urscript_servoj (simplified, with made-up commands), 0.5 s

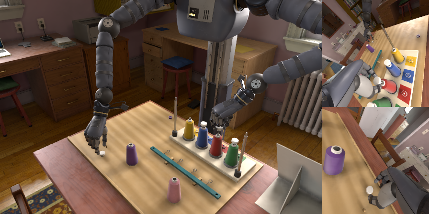R joints 66 19 -126 57 32 -14 76, 610 -135 56, 0 0 -100, 92 40 0, 23, tips 15 20 124, 15 73 125, 6 43 74, -10 40 66, -21 39 59. L joints 31 79 -87 127 16 -23 38, 299 242 171, 0 0 -100, -69 73 0, 10, tips 15 -30 124, 15 -65 125, 7 -45 63, -10 -42 56, -22 -42 51. Torso joints 875. Base. Camera 1048 582 746, -65 -56 -52, -65 76 -1
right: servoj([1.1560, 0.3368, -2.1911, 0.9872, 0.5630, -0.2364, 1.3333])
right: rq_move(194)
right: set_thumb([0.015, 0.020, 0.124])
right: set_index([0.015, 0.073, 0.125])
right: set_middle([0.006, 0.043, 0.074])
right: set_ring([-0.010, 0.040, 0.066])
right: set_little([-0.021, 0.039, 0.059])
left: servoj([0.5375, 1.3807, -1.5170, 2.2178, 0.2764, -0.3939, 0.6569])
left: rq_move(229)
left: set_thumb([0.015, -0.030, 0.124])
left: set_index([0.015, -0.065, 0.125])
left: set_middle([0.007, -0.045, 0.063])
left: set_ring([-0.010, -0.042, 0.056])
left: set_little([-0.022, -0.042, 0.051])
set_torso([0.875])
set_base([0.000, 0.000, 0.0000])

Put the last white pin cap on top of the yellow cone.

right: servoj([1.0915, 0.2932, -2.1812, 0.8746, 0.5594, -0.1899, 1.3230])
right: rq_move(209)
right: set_thumb([0.015, 0.024, 0.124])
right: set_index([0.015, 0.068, 0.125])
right: set_ring([-0.010, 0.041, 0.065])
left: servoj([0.5089, 1.3508, -1.5068, 2.1847, 0.2299, -0.3943, 0.6835])
left: rq_move(255)
left: set_thumb([0.017, -0.044, 0.120])
left: set_index([0.017, -0.052, 0.121])
left: set_ring([-0.011, -0.042, 0.056])
set_base([0.000, 0.000, -0.0003])
